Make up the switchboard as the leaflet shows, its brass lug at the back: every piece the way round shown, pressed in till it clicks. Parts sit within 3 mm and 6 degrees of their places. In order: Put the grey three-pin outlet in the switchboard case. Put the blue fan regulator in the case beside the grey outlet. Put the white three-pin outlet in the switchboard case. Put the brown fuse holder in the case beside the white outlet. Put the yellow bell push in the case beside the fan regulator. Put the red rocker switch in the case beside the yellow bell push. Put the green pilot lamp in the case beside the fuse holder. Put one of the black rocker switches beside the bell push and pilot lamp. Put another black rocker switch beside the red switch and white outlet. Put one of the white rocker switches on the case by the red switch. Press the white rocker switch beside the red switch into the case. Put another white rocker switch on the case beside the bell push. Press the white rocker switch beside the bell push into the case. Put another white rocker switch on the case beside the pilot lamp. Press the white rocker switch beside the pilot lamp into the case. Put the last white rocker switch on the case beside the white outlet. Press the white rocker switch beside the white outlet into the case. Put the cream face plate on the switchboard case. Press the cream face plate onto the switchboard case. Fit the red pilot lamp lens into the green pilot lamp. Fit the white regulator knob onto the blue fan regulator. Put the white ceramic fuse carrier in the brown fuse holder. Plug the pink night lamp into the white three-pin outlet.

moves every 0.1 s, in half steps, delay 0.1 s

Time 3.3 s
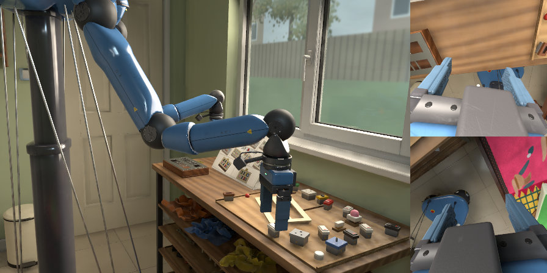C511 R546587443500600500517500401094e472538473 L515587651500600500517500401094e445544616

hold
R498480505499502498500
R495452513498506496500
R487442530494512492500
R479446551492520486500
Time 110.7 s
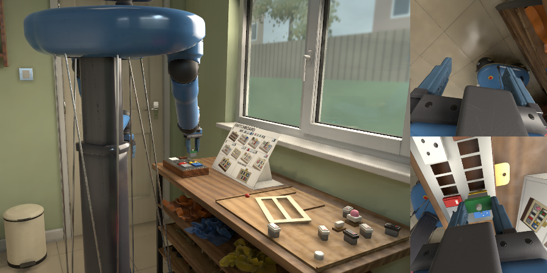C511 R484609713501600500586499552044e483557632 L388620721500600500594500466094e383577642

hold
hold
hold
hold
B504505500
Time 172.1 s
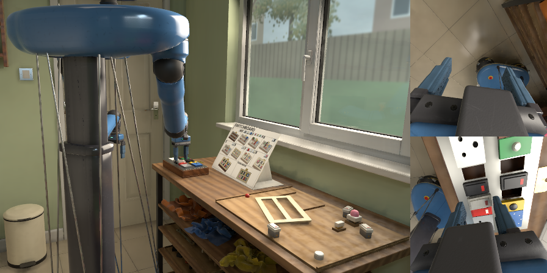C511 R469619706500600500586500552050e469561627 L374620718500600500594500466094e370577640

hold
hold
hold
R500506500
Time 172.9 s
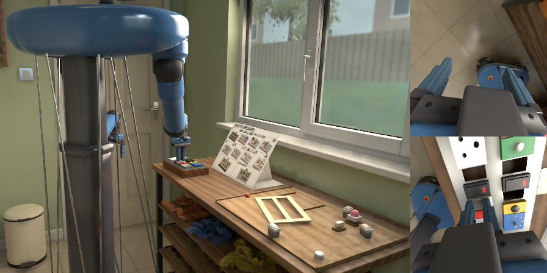C511 R469621706500600500586500552018e469561627 L374620718500600500594500466094e370577640

hold
hold
hold
R502494499500500500537
R503474501
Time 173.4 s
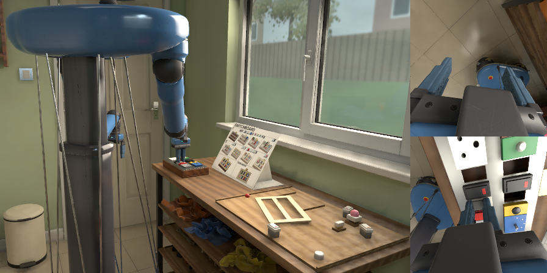C511 R469622706500600500586500552018e469561627 L374620718500600500594500466094e370577640

R503456501
R501450497
R498466496
hold
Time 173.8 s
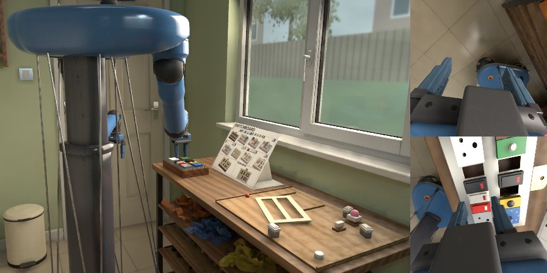C511 R469614706500600500586500552052e469561626 L374620719500600500594500466094e370577640

hold
hold
R501500502
hold
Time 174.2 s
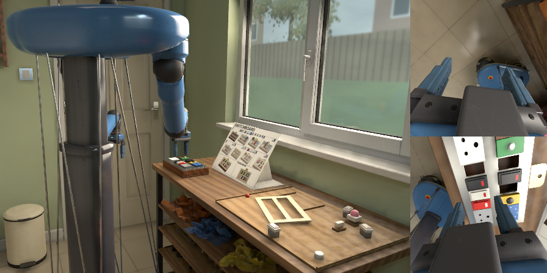C511 R469613706500600500586500552055e469561627 L374620718500600500594500466094e370577640

hold
hold
B498493500
B494481500
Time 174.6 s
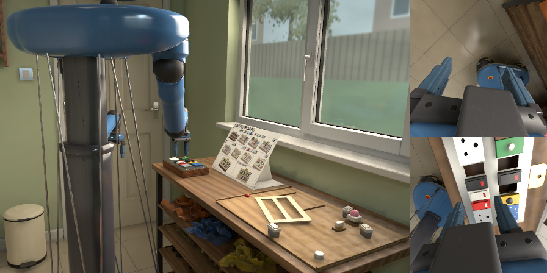C511 R469613706500600500586500552055e469561627 L374620718500600500594500466094e370577640

B490469500
B487461500
B486456500
B486456500
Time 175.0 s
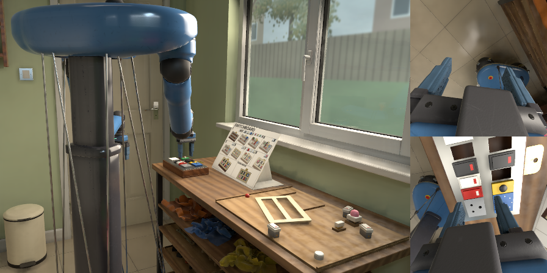C511 R479613699500600500586500552055e479561619 L384621711500600500594500466094e380577632

B488462500
B491471500
B495483500
hold
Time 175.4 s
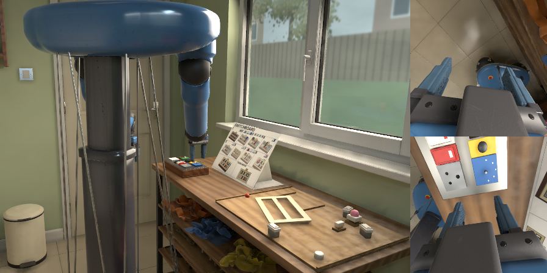C511 R494613687499600500586500552055e493561608 L399620699500600500594500466094e394577621

hold
R519500478 B500500500
R548500451502498499500
R570500433503496501500
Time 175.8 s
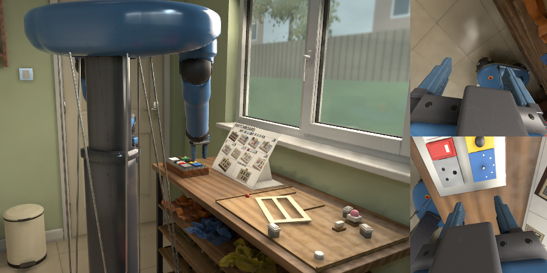C511 R496613685500600500586500552055e495563605 L399621699500600500594500466094e395577621

R580498424503496501500
R580500424502496499500
R577500427501496497500
R576500430503496497500
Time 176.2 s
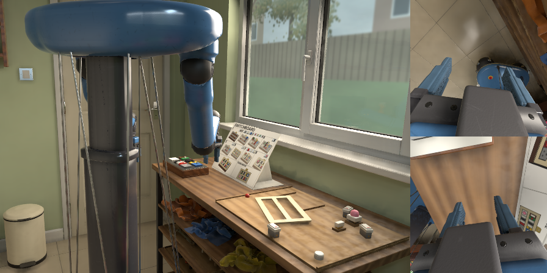C511 R513613669500600503584499554055e502573591 L400620698500600500594500466094e395577620

R579500428503496497500
R583500427501496497500
R584500429501496497500
R583500431503496497500
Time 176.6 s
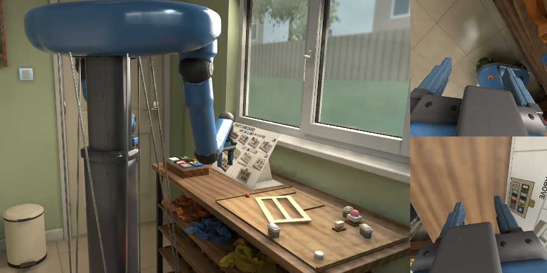C511 R530613654501600505582496557055e506579579 L400620699500600500594500466094e395577621

R581498432501496497500
R583498431500496496500
R583500431500496496500
R584500433498496496500
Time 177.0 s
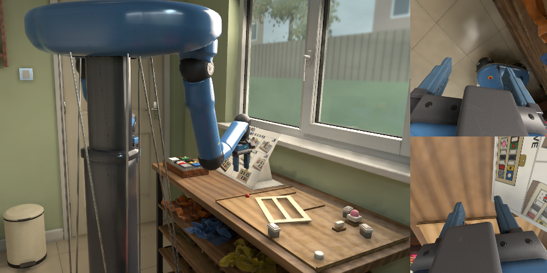C511 R549612638503600507580493559055e509581569 L400620699500600500594500466094e395577620

R583500431498496496500
R585500430497496497500
R584500433497496497500
R584498433497496497500
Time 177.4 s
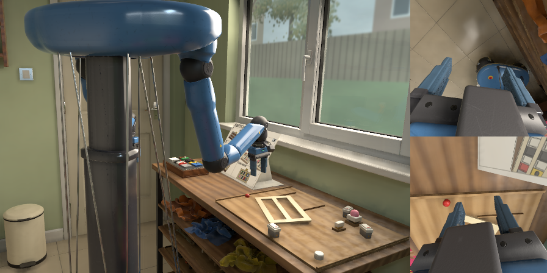C511 R568613623505600506578493562055e514582565 L400620699500600500594500466094e395577620

R584498433496496500500
R584498433496496500500
R584498433496496500500
R584498433
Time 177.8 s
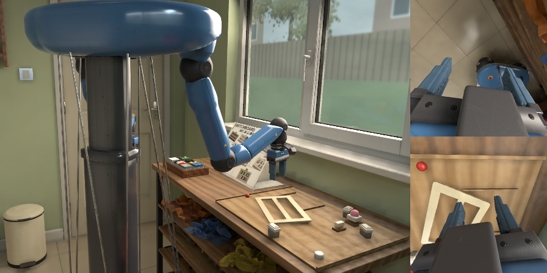C511 R586612608505600504576494565055e521580563 L400620699500600500594500466094e395577620

R584500433496496502500
R584498433496496502500
R584498433496496502500
R584498433498496501500
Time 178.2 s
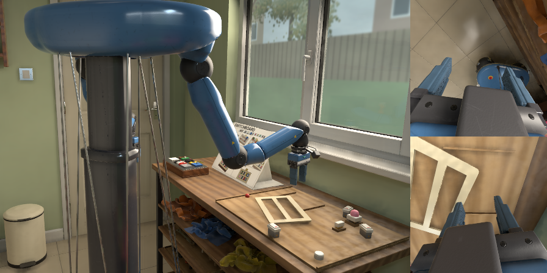C511 R605612593503600502574497567055e533576561 L400620699500600500594500466094e395577620

R584498433498496501500
R582498434498496501500
R580498435498496501500
R576500436
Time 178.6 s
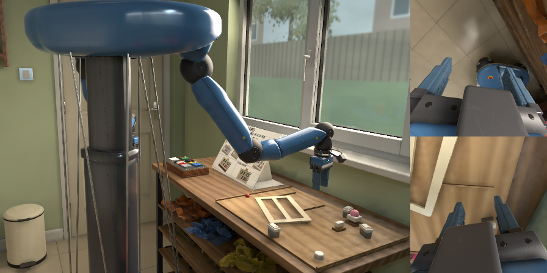C511 R623612578501600500572499570055e547569558 L400620699500600500594500466094e395577620

R572502441500498500500
R561506450500496500500
R546510461
R524506480
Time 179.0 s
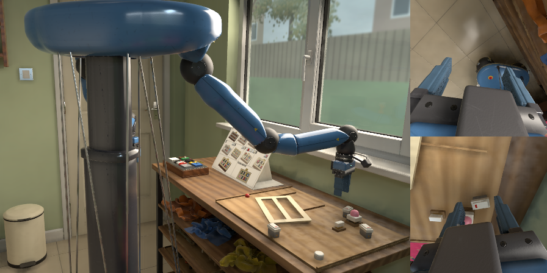C511 R639613565500600500570500571055e560558553 L400620699500600500594500466094e395577620

R509500496
R501500502
hold
R500502500
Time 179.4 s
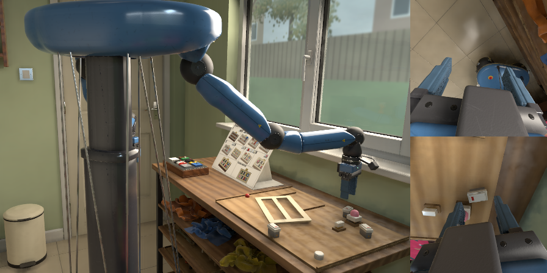C511 R642614562500600500570500572055e563555552 L400620699500600500594500466094e395577620

R501520493
R503540488500502500500
R502544490
R503540497
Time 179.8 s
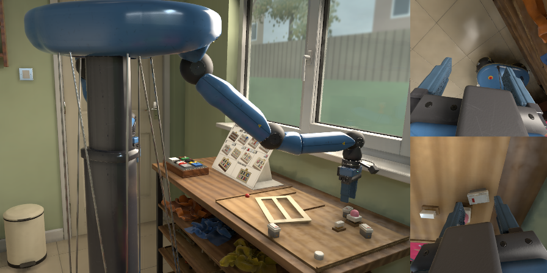C511 R643619561500600500570500571055e563554552 L400620699500600500594500466094e395577620

R502534499
R500528500
R498518501
hold
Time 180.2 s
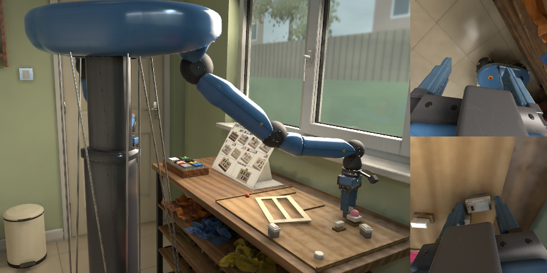C511 R643627560500600500570500571055e565552552 L400620699500600500594500466094e395577620

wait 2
R499498498500500500460
R500498500500500500460
R500500500500500500460
hold
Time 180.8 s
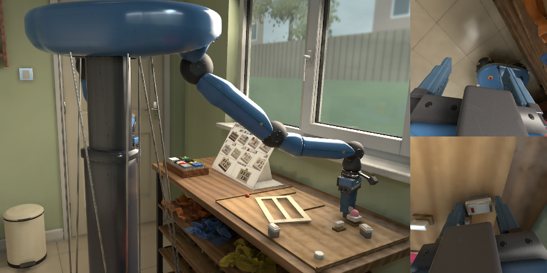C511 R643627560500600500570500571055e565553552 L400620699500600500594500466094e395577620

R500500500500500500460
R500500500500500500490
R500486500500500500490
R500462500499500498490
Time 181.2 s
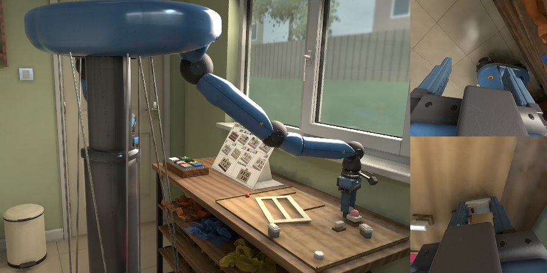C511 R643628561500600500570500571044e565552552 L400620699500600500594500466094e395577620

R492442506499506498500
R478430519500514500500
R461436535500524500500
R444450550502536499500
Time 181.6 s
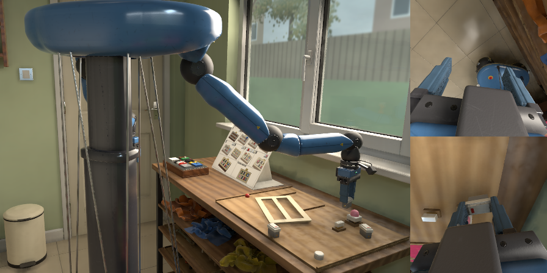C511 R641616562502600500574499567044e561557552 L400620699500600500594500466094e395577620

R433470559502544499500
R425486567502550499500
R423494573504552498500
R421498573505552497500
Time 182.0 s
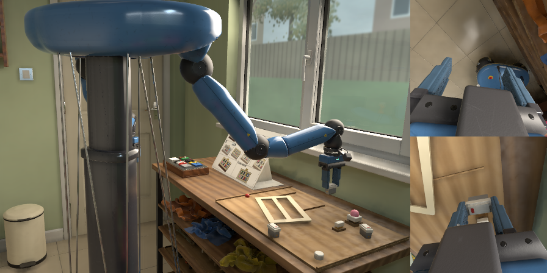C511 R627608575504600500591497540044e549567557 L400620699500600500594500466094e395577620

R421502572505552497500
R421502572506554499500
R421500573508554498500
R421502573508552498500
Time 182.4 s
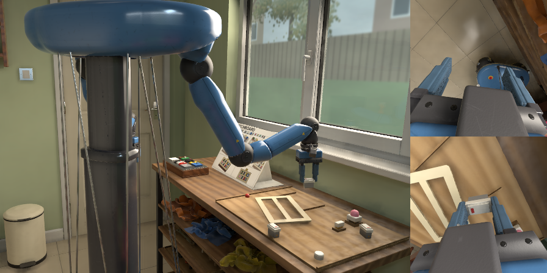C511 R610608591507600502600493501044e536575561 L400620699500600500594500466094e395577620

R421502573509552500500
R421500573509552500500
R421500573508552503500
R419500572509552505500
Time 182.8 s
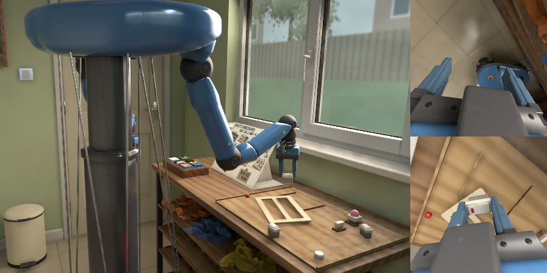C511 R592608607509599505592493461044e524579563 L400620699500600500594500466094e395577620

R421500572509552505500
R421502572509552505500
R421500573508552507500
R421500572508552507500
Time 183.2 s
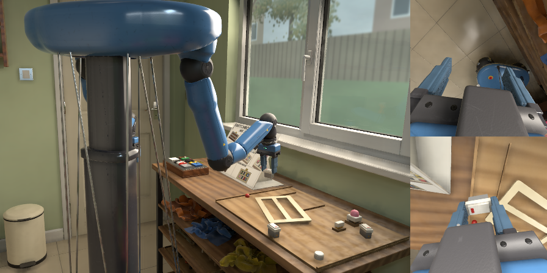C511 R574609623509599507569499428044e517581566 L400620699500600500594500466094e395577620

R421500572506552508500
R419500572504552509500
R421498572504552509500
R421498572504554509500
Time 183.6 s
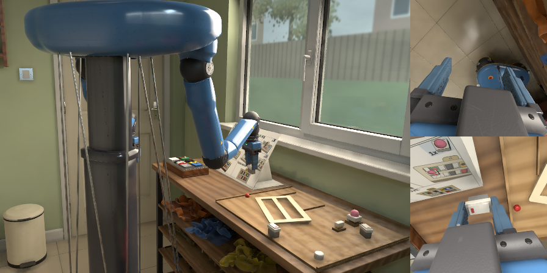C511 R556609639506599508536505407044e513580572 L400620699500600500594500466094e395577620

R420500570502554508500
R421500572500552509500
R421500572500552509500
R420498570499552507500
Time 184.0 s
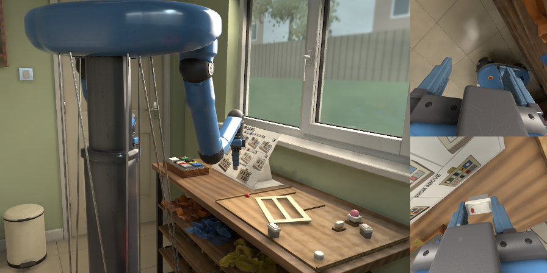C511 R539609655504600507495507400044e509577581 L400620699500600500594500466094e395577620

R420498570498552505500
R422500569498554505500
R422500569498554505500
R422498569497552503500
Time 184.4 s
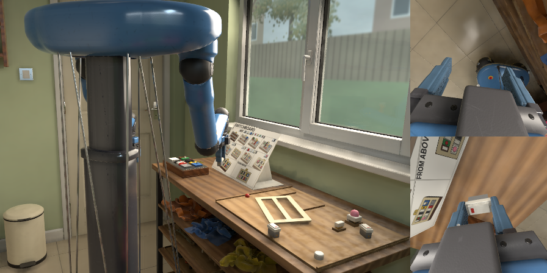C511 R521609671501600504456504410044e504571593 L400620699500600500594500466094e395577620

R423498568497550503500
R428498564499548503500
R438498557500542500500
R447498548500536500500
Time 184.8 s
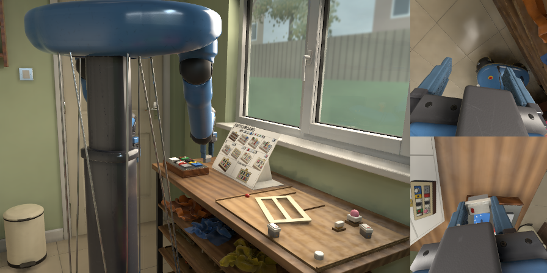C511 R504609686500600500425500433044e499562606 L400620699500600500594500466094e395577620

R464498532500524500500
R486498513500510500500
hold
R502500499
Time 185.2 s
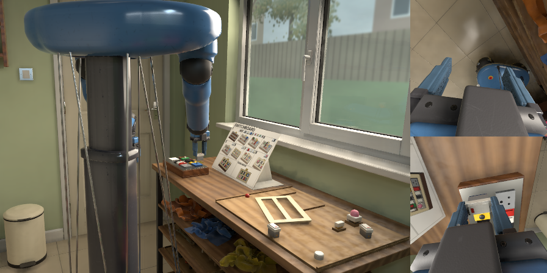C511 R496609693501600500414500448044e495554613 L400620699500600500594500466094e395577620

hold
hold
B502502500
B507508500
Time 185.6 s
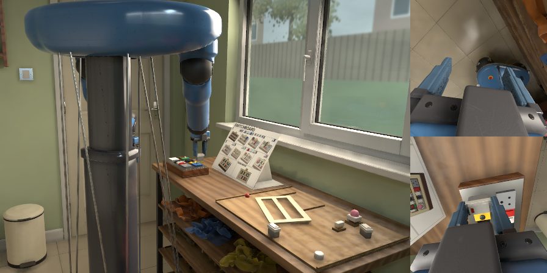C511 R496609693500600500414500448044e495554613 L400620699500600500594500466094e395577620

B515516500
B521523500
B525528500
B525529500
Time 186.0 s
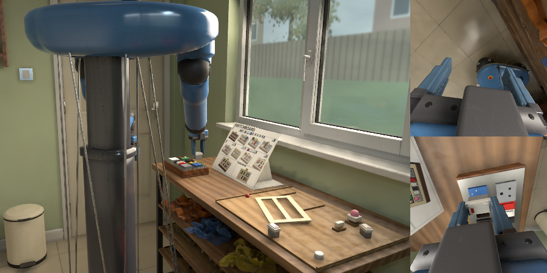C511 R492609700500600500414500448044e491554621 L396620706500600500594500466094e391577628

R498498501 B523526500
B518520500
B511512500
hold
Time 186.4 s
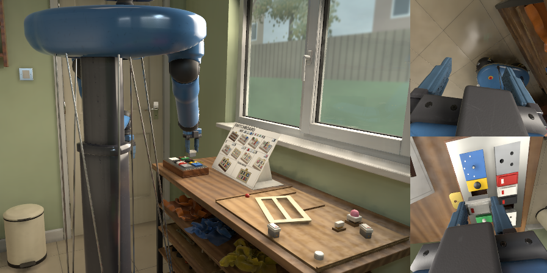C511 R484609715501600499414500448044e484554634 L388621720500600500594500466094e384577641

hold
hold
hold
hold
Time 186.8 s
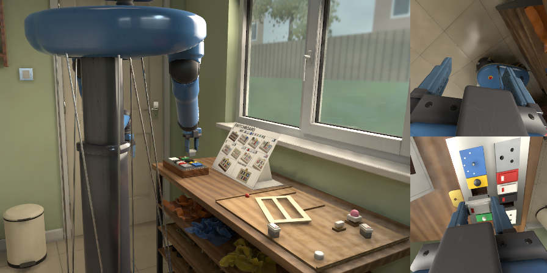C511 R484609715500600500414500448044e483554635 L388620720500600500594500466094e383577642

R495512504
R494522505
R496522502501500502500
R500518500
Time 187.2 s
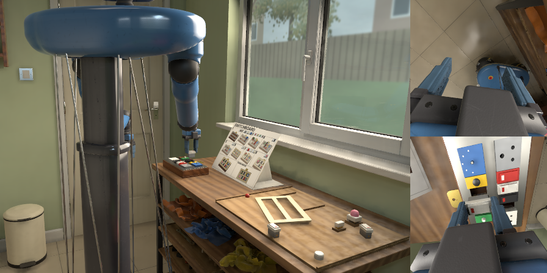C511 R483612716501600499414500448044e483554636 L388621721500600500594500466094e383577643

R502512499
hold
hold
hold
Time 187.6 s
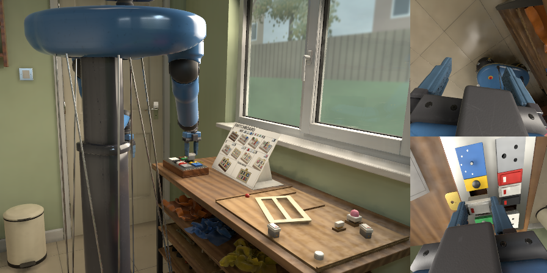C511 R483614716500600500414500448044e483554636 L388620721500600500594500466094e383577642

hold
hold
R501498497
hold
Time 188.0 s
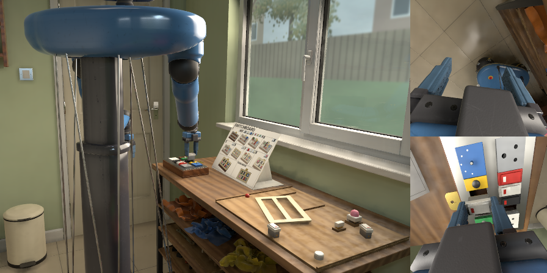C511 R483614716500600500414500448044e483554636 L388620721500600500594500466094e383577643

hold
hold
R501506497
R502512495
R502518495
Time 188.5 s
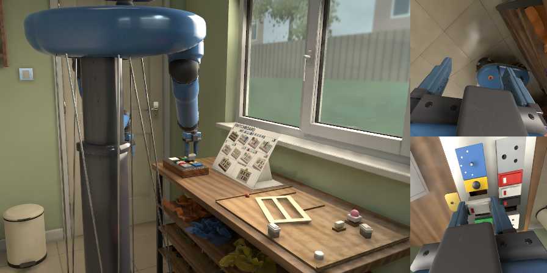C511 R484615715500600500414500448044e483554635 L388620721500600500594500466094e383577643

R501518497
R499518498
R500518500
R499520498
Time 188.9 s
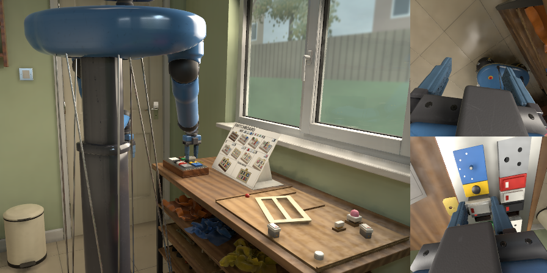C511 R484620715500600500414500448044e483555635 L388620721500600500594500466094e383577643

R500516500
R499512498
hold
hold
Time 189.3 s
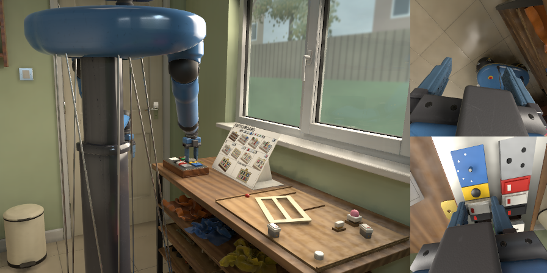C511 R484622715500600500414500448044e483554635 L388620721500600500594500466094e383577643

hold
R500502500500500500515
R500502500500500500507
hold
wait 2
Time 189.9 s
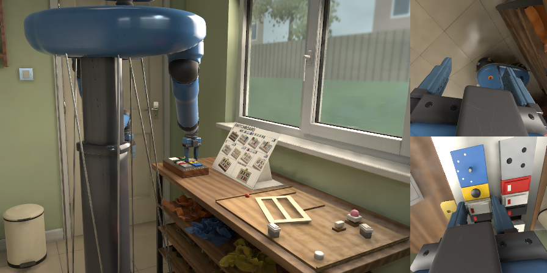C511 R484623715500600500414500448054e483554635 L388620721500600500594500466094e383577643

hold
R499496498
R500482500
R500472500
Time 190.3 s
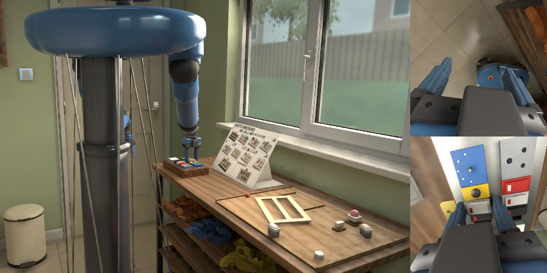C511 R484622715500600500414500448051e483555635 L388620721500600500594500466094e383577643

R500480500
hold
hold
R500500500500500500467
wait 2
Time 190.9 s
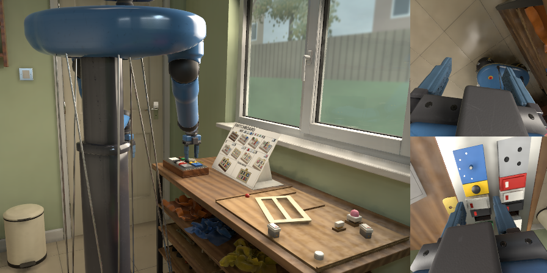C511 R484619715500600500414500448051e483555635 L388620721500600500594500466094e383577643

hold
hold
hold
R502500499
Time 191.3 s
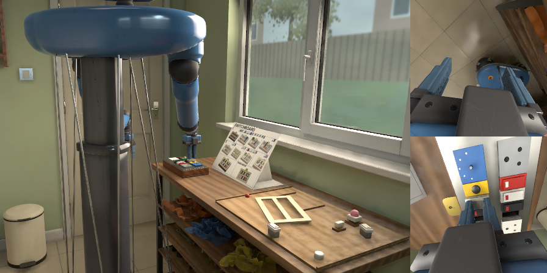C511 R484619715500600500414500448018e483555635 L388620721500600500594500466094e383577643

R502510499
R500520500
R500522500
R502526499
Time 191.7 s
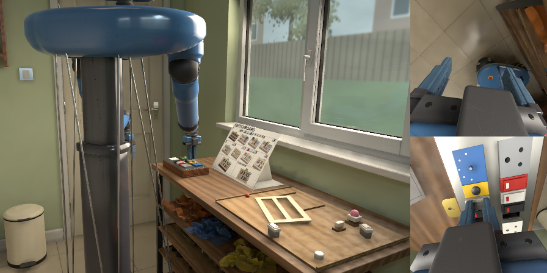C511 R484620715500600500414500448018e483554635 L388620721500600500594500466094e383577643

hold
hold
hold
hold
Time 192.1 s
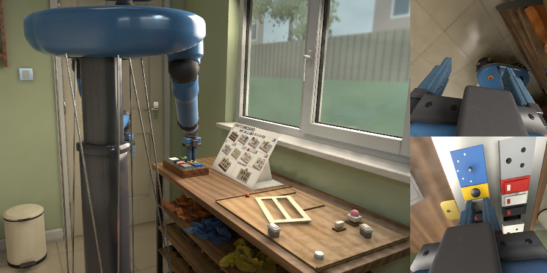C511 R484622715500600500414500448018e483554635 L388620721500600500594500466094e383577642

R503494501499500498537
R503474501
R499454503
R499448498
R499466498
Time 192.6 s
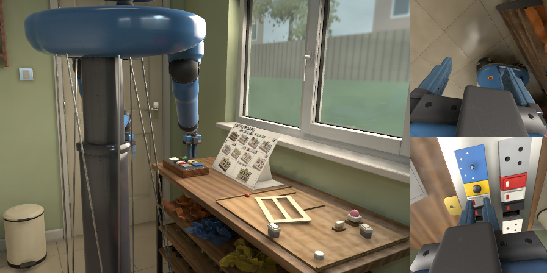C511 R484617715500600500414500448018e483555635 L388621721500600500594500466094e383577643

hold
hold
R500500500
hold
